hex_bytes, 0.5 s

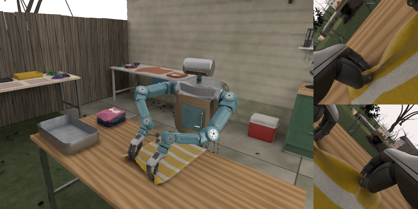R -122 725 1055, -16 96 -22, -56 -27 -78, 2, tips 16 41 122, 21 58 124, 4 58 124. L -3 760 935, 3 100 -3, 70 0 71, 3, tips 14 -40 122, 21 -56 125, 4 -59 124. Base. Camera 1576, 1 34 94, 100 -2 0

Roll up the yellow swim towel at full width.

7F18C185F755815809FFF8008008008008008008008008007ED79578FA228307E7FFF800800800800800800800800800800800800
